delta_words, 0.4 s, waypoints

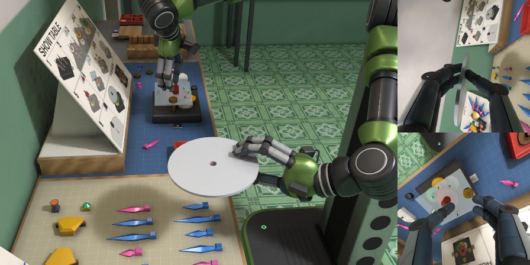R -66 507 1010, 0 100 0, -36 0 -93, 32, tips 0 -25 145, 12 24 146, -12 24 147. L 89 448 602, -91 -17 37, -16 98 7, 0, tips 0 9 144, 12 -7 146, -12 -6 146. Base. Camera 625, 1 56 83, 100 -2 0

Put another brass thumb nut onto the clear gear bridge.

R left 59 up 4 away 113 ccw 26 open 1t500501500i500501500m500500500 L right 0 tipaway 0t500475485i500527483m500522488 B500500500
